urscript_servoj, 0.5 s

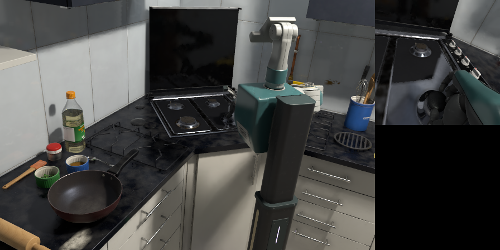R joints 70 44 -88 106 -149 72 -66, 603 -101 927, 21 30 -93, 83 -56 0, 25, tips 17 19 107, 17 74 108, 7 45 62, -11 43 55, -22 42 50. Torso joints 737. Base. Camera -1022 697 1751, 85 -29 -45, -30 -95 6
servoj([1.2249, 0.7621, -1.5368, 1.8494, -2.6065, 1.2549, -1.1533])
rq_move(189)
set_thumb([0.017, 0.019, 0.107])
set_index([0.017, 0.074, 0.108])
set_middle([0.007, 0.045, 0.062])
set_ring([-0.011, 0.043, 0.055])
set_little([-0.022, 0.042, 0.050])
set_torso([0.737])
set_base([0.000, 0.000, 0.0000])

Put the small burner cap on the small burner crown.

servoj([1.2147, 0.7562, -1.5409, 1.8321, -2.6171, 1.2409, -1.1516])
rq_move(228)
set_thumb([0.016, 0.025, 0.106])
set_index([0.017, 0.068, 0.106])
set_middle([0.006, 0.045, 0.063])
set_base([0.000, 0.000, 0.0001])
